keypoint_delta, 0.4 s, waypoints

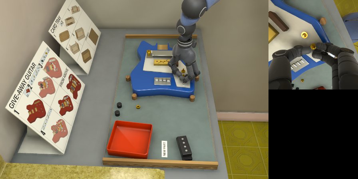R 181 850 1013, 1 100 -1, 71 -1 -71, 5, tips 0 -17 159, 15 16 160, -15 7 158. Base. Camera 911, -3 67 74, 100 5 0

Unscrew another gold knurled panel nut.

R506500498498500482502501518t500506497i500494498m500500500 B500500500
